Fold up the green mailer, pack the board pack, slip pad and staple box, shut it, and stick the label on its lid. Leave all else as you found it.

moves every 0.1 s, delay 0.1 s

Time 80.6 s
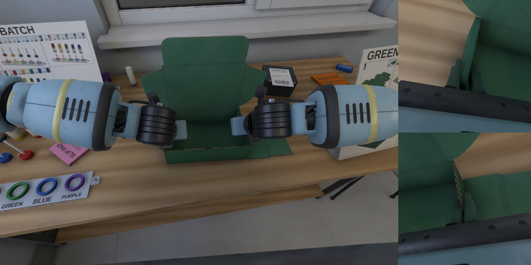C552 R535606340494580560599500511003e610542289 L477607330496584554600500509014e408535289

L499498508504501501500
L500501504
L500504503503500501497
L500507503
L500510503503499501500
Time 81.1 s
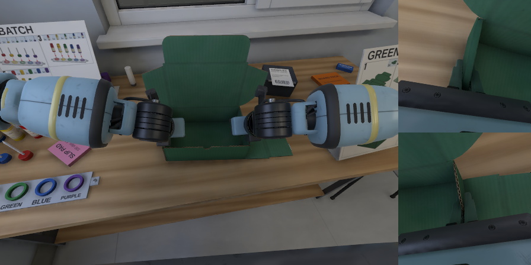C552 R535606340494580560599499510003e610542289 L477607332498584555600499505009e407534288

R498508498 L500514503
L500517503
L500520503
L500522503
hold
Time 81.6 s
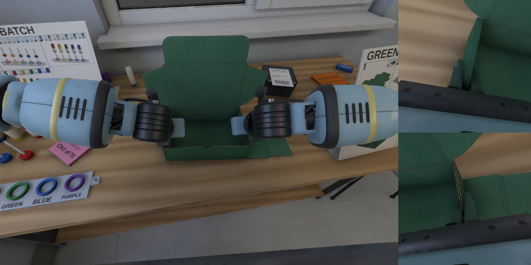C552 R535607341494580560600499510003e609542290 L477607333498583556600499505009e406535289

L500522503
hold
hold
hold
L500522503
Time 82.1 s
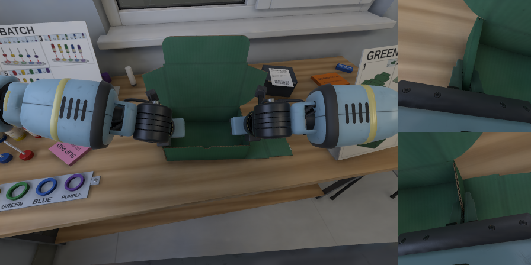C552 R535607341494580560600499510003e609542290 L477607333498583556600499505009e406535289

hold
hold
hold
hold
hold
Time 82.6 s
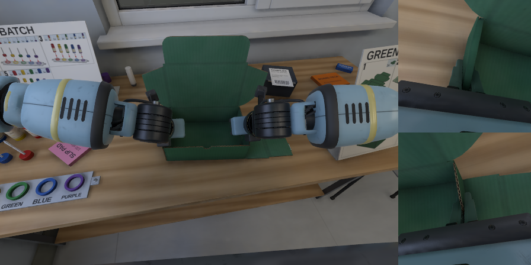C552 R535607341494580560600499510003e609542290 L477607333498583556600499505010e406535289

hold
L498521501502501503504
L496521500502503505500
L495521500502502506500
L494520501503500505500
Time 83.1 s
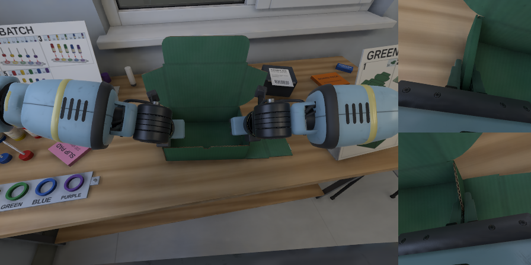C552 R535607341494580560599500510003e609542289 L476608333498583555600501502014e406535289

L495520501504500504500
L495520501504500503493
hold
L495520501504500502500
hold
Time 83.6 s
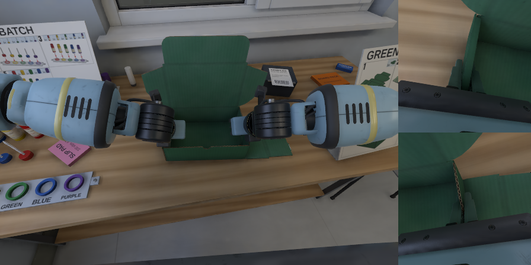C552 R535607341494580560599500510003e609542289 L476608333495584554600504502011e407534289

hold
hold
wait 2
R498505498497499500519 L496517501504500502500
R498501497 L498515501504500499500
R499491495 L498514501e501507501
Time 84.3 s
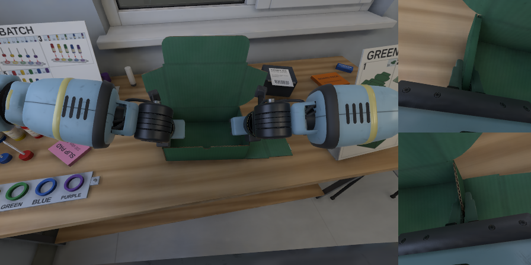C552 R535607340494580559599500511011e609542289 L476608333497584554600502502010e407535289

R501479492 L497514501504500501497e501506501
R507467487 Le501507501
R515461485499500499478
R532473490491502498500e525480479
R547490497483503498500e528485475
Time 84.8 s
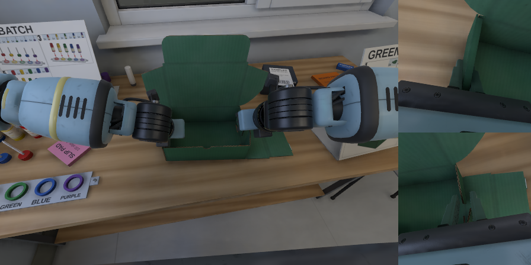C552 R538593334494581558599500511022e615535285 L476608332498584554600501503009e406534288

R555499501478503499500
R556502501477503499500
R555503502478504498500
R551509501478504498500
R537526499479503498500e499505502
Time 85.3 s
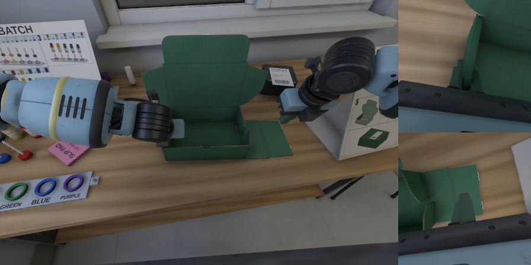C552 R566591333498597525600501505000e627531273 L476608332498584554600501503009e406534288

R521542498481503498500
R508542499489502498500
R501532500496501499500
R500519500
R500511501
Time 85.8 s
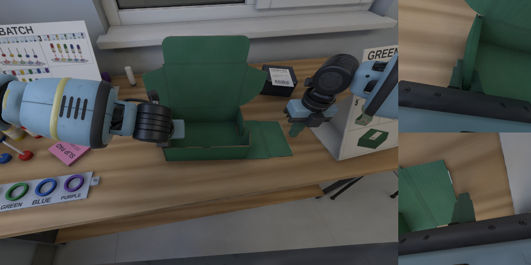C552 R576608332500600499600500501000e625537276 L476608332498584554600501503009e406534288

R499507501
R499506501
R499506501
hold
hold
R499496501
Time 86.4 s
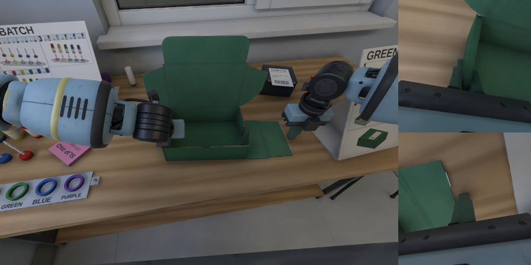C552 R577610332500600500600500501000e625538276 L476608333498584554600501503009e407534289

R497487501
R485479499e496489504
R472479494e492488508
R462485490e486491513
R458493489e484495515
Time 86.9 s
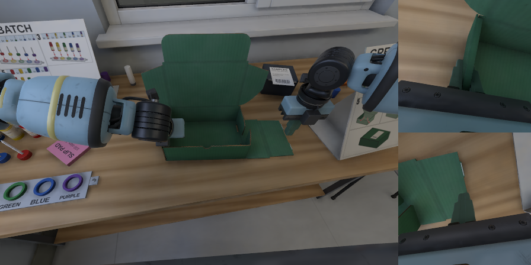C552 R569601329500600500600500501000e623533277 L476607332498584554600501503009e406533288

R456498488e479496518
R457499487e478497518
R464497491
R473500493
R475500497
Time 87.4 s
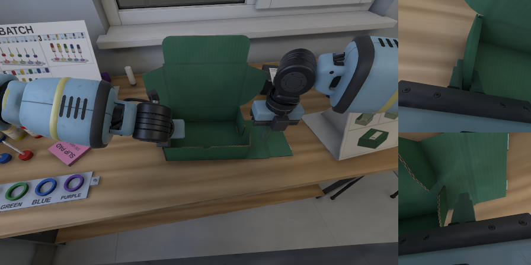C552 R549600324501600499600499501000e613532286 L477608332498584554600500503009e407534289

R475501499
R477501501
R483501501
R500501502
R520501503e515499491
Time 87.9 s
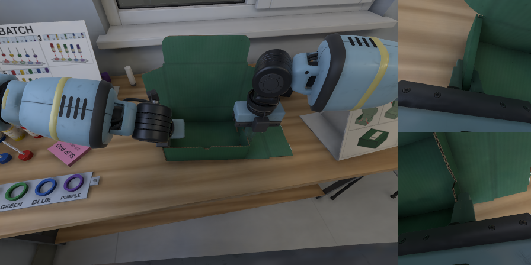C552 R537600323501600499600499501000e605532291 L476608332498584554600501503009e406534288

R538502507e526498483
R548502511e530501479
R552504514e530502477
R553506515
R552506516
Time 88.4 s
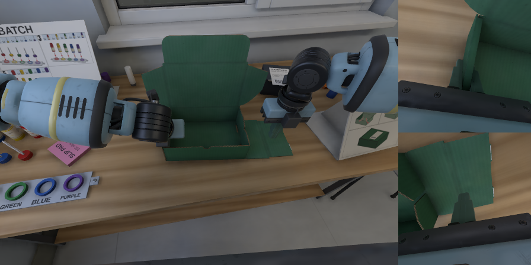C552 R559601327500600499600500501000e617533283 L476608332498584554600501502009e406534288

R549509515
R532516511
R514521506
R503518502
R501510501
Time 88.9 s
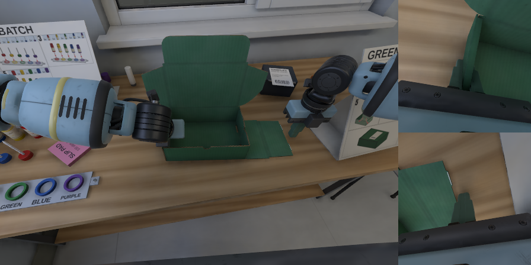C552 R577607332500600499600500501000e625537276 L476608332498584554600501502009e406534288

R499507501
R499506501500499500500e499498501
hold
R499505501
hold
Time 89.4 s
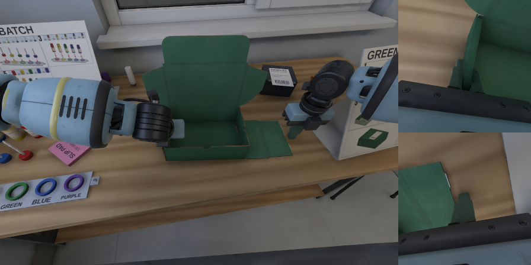C552 R577610332500600500600500502000e625537276 L476608333498584554600501502009e406534289

hold
R493503501
R488501501
R488497501
R494492501
R496487501500500502500
R494484501500500505500
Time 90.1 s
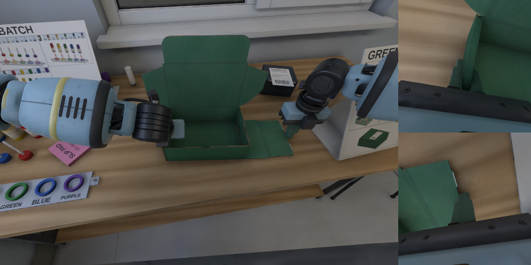C552 R574609332501600499600499502000e624537277 L476608332498584554600501502009e406534288

R491484501500500507500
R488485501500500509500
R483487501500500512500
R480491501499500514500
R476498501499500512500
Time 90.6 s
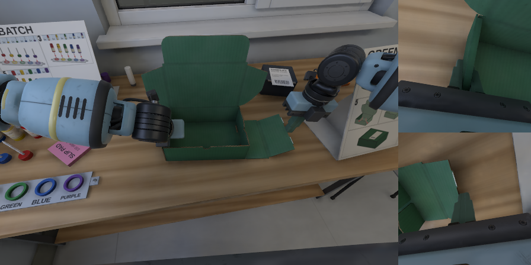C552 R570600332488599500599512502000e626536275 L476608332498584554600501503009e406534288

R473504500500500508510e495502506
R475504500500500503509
R482497500500500500522
R487492501500500501500
R489489501500500504533
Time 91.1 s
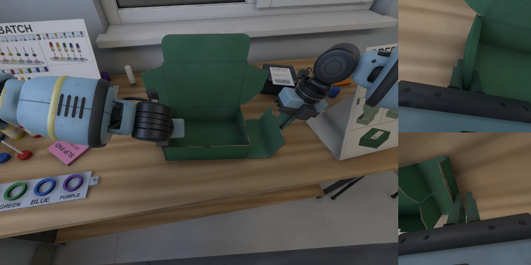C552 R560598332477597499597523502015e624535277 L476607332498584554600501503009e406534288

R488488501500500508500
R486490501499500512526
R484494501499500514500
R482498501500501515518
R478502501500501514500
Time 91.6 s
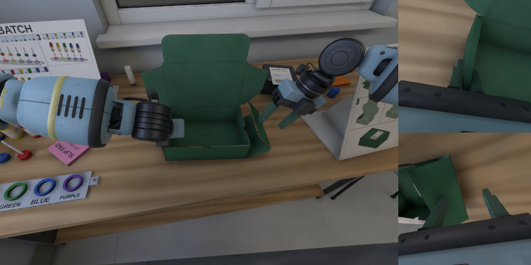C552 R554593332464593499593536502068e625536276 L476607332498584554600501503009e406534288

R475506500499500513493e498508502
R475505500499500511500
R477503500500500507489
R477501501500500502500
R477499501500499497492
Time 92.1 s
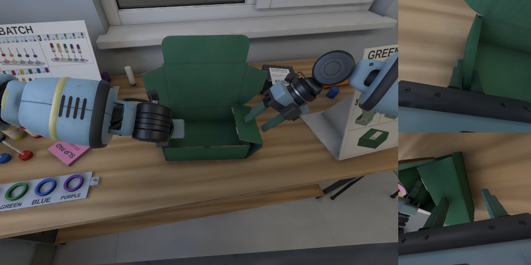C552 R542594332444583499583556501066e624541277 L476608332498584554600501503009e406534288

R479498501500499495500
R483499501500500493493
R488503502502502487500
R492507503505503480497e479479516
R496511504508503478500e475479517
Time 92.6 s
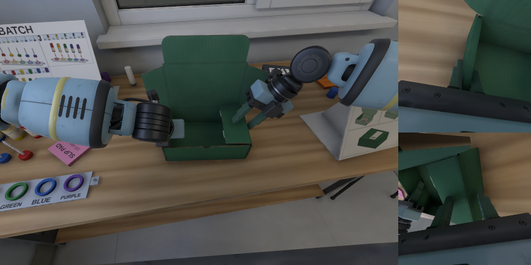C552 R531593332453588500588547501047e616538284 L476608332498584554600501503009e406534288

R500515505510502478494e474482516
R502516507512502480500
R501516507513502483490
R503513508515502486491
R502512508516501489490
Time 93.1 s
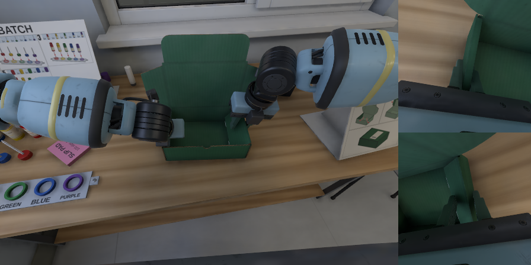C552 R532599334490597520599510502029e605529291 L476607332498584554600501503009e406534288

R504511509517500494500
R505510509518500499490
R506512510518500501490
R505512510516500500492e504509499
R504512508509501500500
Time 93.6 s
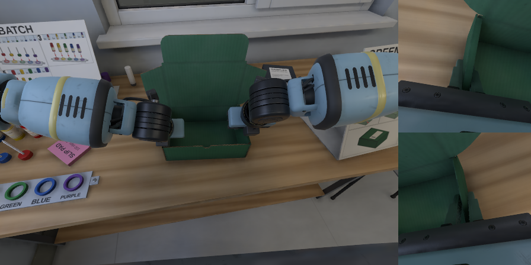C552 R533601337499588547600500502014e604529292 L476607333497584554600501504009e406534289

R502514507503501500500
R502518506
R502520505499501499497
R502521503
R502523503498501499504
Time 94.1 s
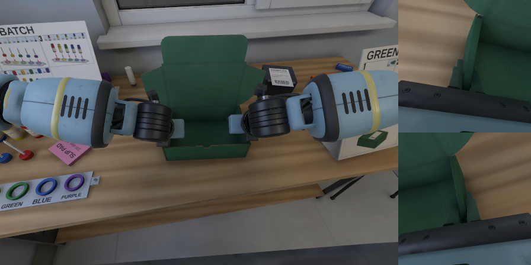C552 R534604338498581558600500503009e605532292 L476608333497584554600501504009e407534289

R503525503
R504524503498502497500
R506521504500502496500
R506521504501501495500
R506521504501502495496
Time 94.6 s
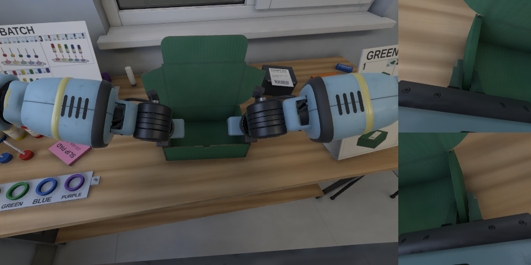C552 R534607338499583556600498503014e604533293 L476608333497584554600501504009e407534289

R506521505501502496500
hold
R507521505
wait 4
R504518503502501498496 L500510502504501500507
R502515502502500500504e499506501 L500505502504500500515
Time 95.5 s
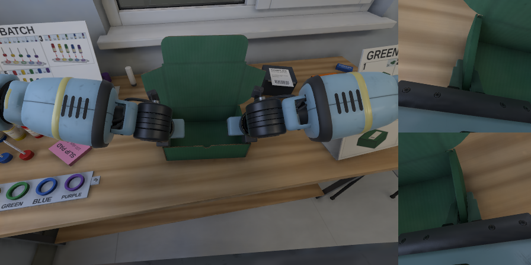C552 R534607338500583556600497504011e603533293 L476608333497584554600501504009e407534289

R500514501502500500500 L500499502504500500500
R500512501502500500500 L500495502504500500500
L501495502
hold
hold
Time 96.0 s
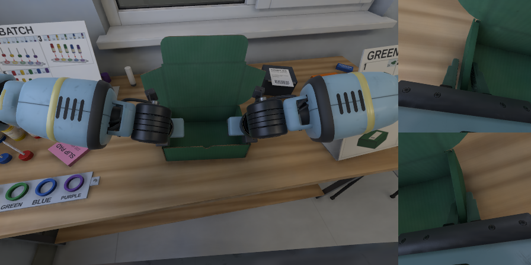C552 R534607338499583556600499504009e604532292 L476606333497582557600500504024e406534288

hold
hold
hold
hold
hold
L500501500
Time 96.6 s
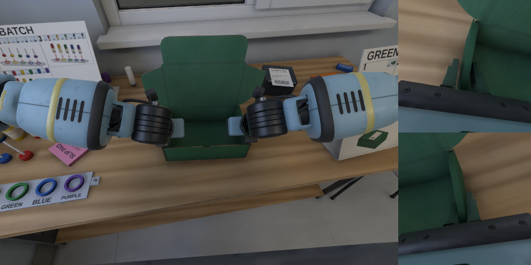C552 R534607338499583556600499503009e604532292 L476606333497582557600500504024e406534288

hold
L499501500
hold
hold
L500495500
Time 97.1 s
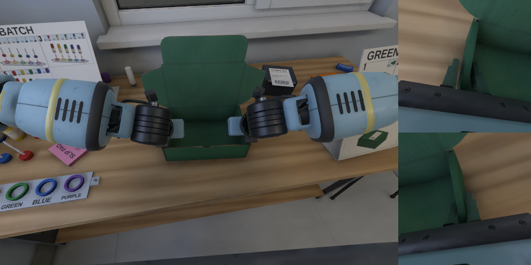C552 R534607338499583556600499503009e604532292 L476606332498582557600500504024e406534288

L500488499
L500481497
L501476495499501500500e498482497
L502473495497508503500
L502473494494517506506
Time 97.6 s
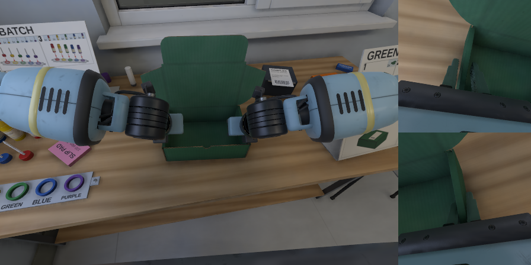C552 R534607338499583556600499504009e604532292 L476600331498582557600500504024e405529287

L504475491491528509500
L507478488489536512500
L512484483487540513500e501481495
L516490479487540513500e507485499
L519495476487541513500e513490503
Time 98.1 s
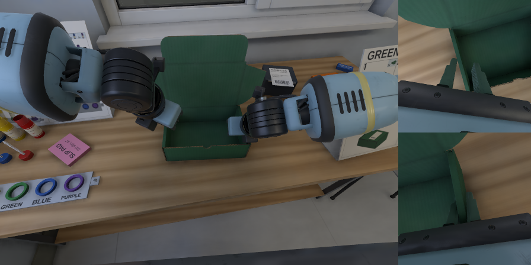C552 R534607338499583556600499504009e604532292 L479585324508591541586514452030e402518283

L519499476487541513500
L519504477487540514500
L518510480488539513500
L514519486490532511500
L508525493493523508500e519511509
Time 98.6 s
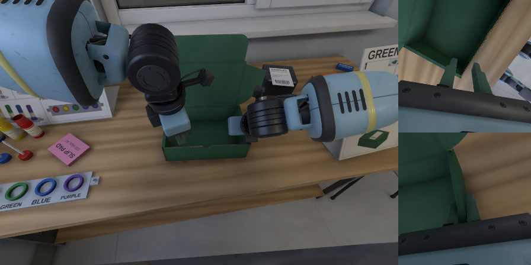C552 R534606338499583556600499504009e604532292 L489585311505599513526511404030e412516287

L503529498496513504500
L501529501
L500530502
R500511501 L499529503
R500509501502500500500 L499524502
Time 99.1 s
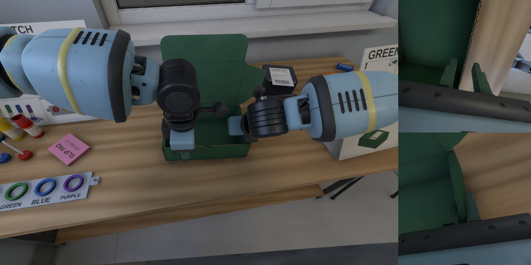C552 R534606337499583555600499504009e604532292 L491599309500600505504506400030e418524291

R500506501502500501500 L500517502500500500470
L500509501
hold
hold
R499506501502499500500
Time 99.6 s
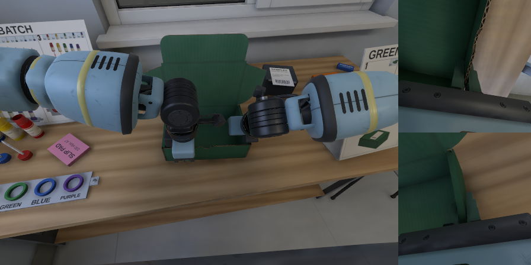C552 R534606337498583556600500503009e604532292 L491607309500600505504505400002e419529292

L500500502
hold
R499509501
R500512501502499500510
R500515501502499499500
R502517501502499497500
R503519501502500496500
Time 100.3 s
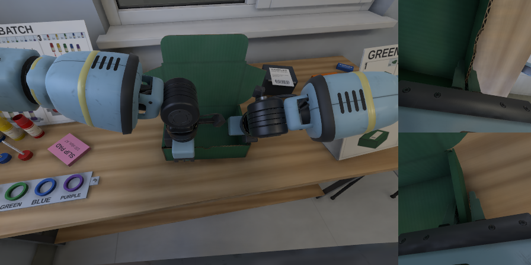C552 R534606338498583555600499504019e604533292 L491607309500600505504505400002e419529292

R504520501503500496500
R504520502503500497491e493508504
R504520502503501497500
hold
R503520502504501498497
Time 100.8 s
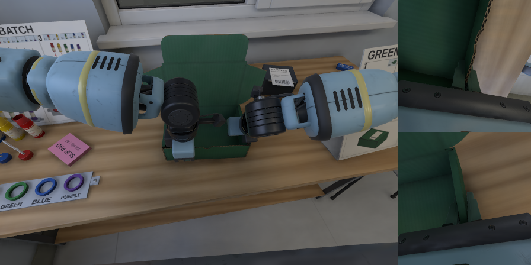C552 R534607338501584554600496505011e603531293 L491607309500600505504505400002e419529292

hold
R504520502504501497495
hold
R504520502504500496500
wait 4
L500499503
hold
hold
R503517502504500497513 L500497503501500500519
R502514502504500498500 L500494503e500492499
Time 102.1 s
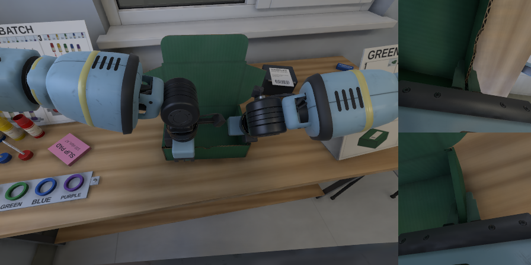C552 R534607338500584554600497504009e603532293 L491607309500600505504505400002e419529292

R502514502504500498500 L501484502e500488498
L501476501e498486497
L500470501e496484496
R502515502503500499500 L499470501500498499504e496482495
L499470504503489496500
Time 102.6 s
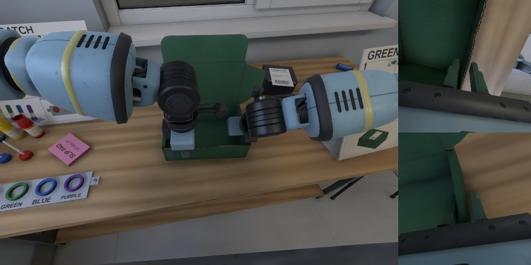C552 R534607338500584555600497504022e603532293 L491597310500600506504506400021e418523291

L498472508506477493500
L493478517510466489500
L487486525513458486500
L483492529514455485500e478492489
L481495531514454484500
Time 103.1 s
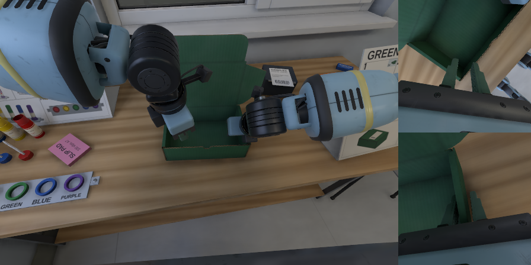C552 R534607338500584555600497504022e603532292 L488584316509597523551515415025e410516286

L480496531514454484500
L480498530513455485500
L482506527512458486500e499507502
L485516523511463488500e505511506
L492525515507478493500
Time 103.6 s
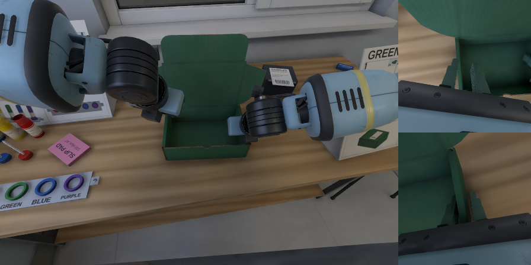C552 R534607338500584555600497505022e603532292 L479581330504587550597508477025e404516284

L497529509
L499532505
L500533504500500500500
L500533502e505518505
L500531501500500500483e505514504
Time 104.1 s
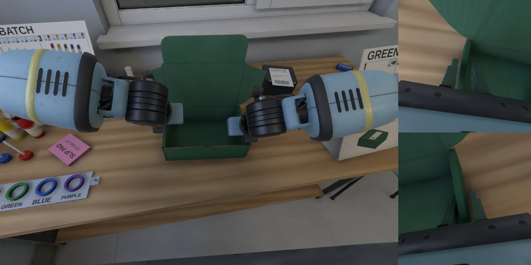C552 R534607338500584555600497505022e603532292 L476595335498582557600500504025e406526288

L500522501
L500513502
L501512501
L500517501499500500497
L499519501499500502500
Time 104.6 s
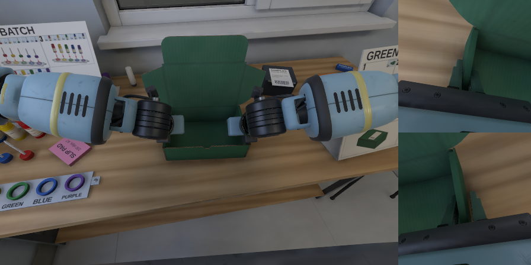C552 R534607338500584555600497505022e603532293 L476606336498581558600500504010e408531289

L498522501499500503495
L497525501498500504500
L496527501498500505500
L496528501498499505500
R502515501 L496528501498499505500
hold
